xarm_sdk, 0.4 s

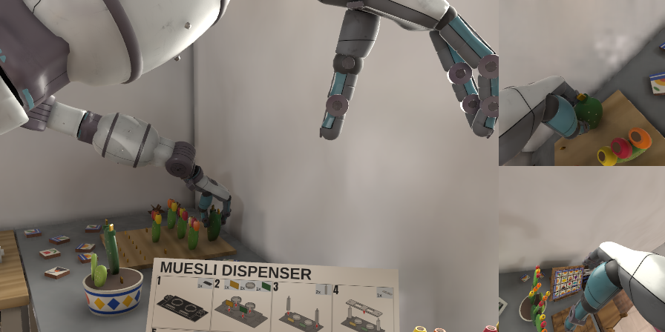R 697 -651 560, 8 -6 -99, 80 -59 10, 119, tips 21 -14 152, 30 130 154, 6 130 155. L 849 529 81, -3 27 -96, -100 -8 1, 14, tips 21 -41 154, 33 -76 155, 9 -75 155. Camera 363 -1115 629, 34 92 -21, 94 -35 1
right.set_servo_cartesian([696.8, -651.3, 559.7, 174.1, 0.1, 53.3])
right.set_gripper_position(850)
right.move_thumb(21.3, -13.6, 151.9)
right.move_index(29.9, 129.6, 153.6)
right.move_middle(5.8, 130.3, 154.5)
left.set_servo_cartesian([849.3, 529.3, 81.4, 179.7, 16.0, -85.7])
left.set_gripper_position(101)
left.move_thumb(21.4, -40.7, 153.7)
left.move_index(33.5, -75.7, 154.9)
left.move_middle(8.9, -74.7, 154.7)

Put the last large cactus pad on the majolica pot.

right.set_servo_cartesian([696.7, -651.4, 560.0, 174.1, 0.1, 53.3])
right.move_thumb(21.2, -13.5, 151.9)
right.move_index(30.0, 129.5, 153.6)
right.move_middle(5.7, 130.2, 154.5)
left.set_servo_cartesian([848.8, 529.6, 78.3, 179.8, 16.1, -85.7])
left.set_gripper_position(0)
left.move_thumb(22.2, -52.1, 150.0)
left.move_index(32.6, -70.2, 153.1)
left.move_middle(8.9, -70.2, 152.8)
